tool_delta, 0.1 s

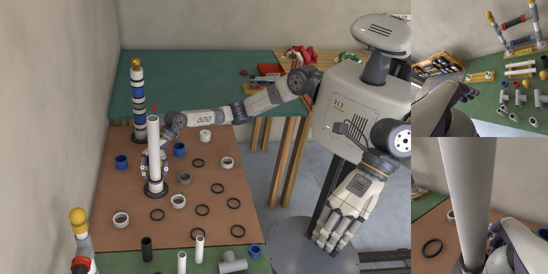R -145 939 990, 15 82 -56, -97 0 -26, 37, tips 15 11 124, 15 82 126, 6 44 73, -10 41 65, -21 39 59. L 303 599 495, 0 100 0, 73 0 68, 96, tips 15 12 123, 21 -106 124, 4 -106 125, -13 -107 122, -28 -104 102. Camera 1015, 3 61 80, 100 -5 0

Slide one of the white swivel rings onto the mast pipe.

R500500496500500499501t500499500i500502500m500500501r500499501l500500500 L500500500500500500500
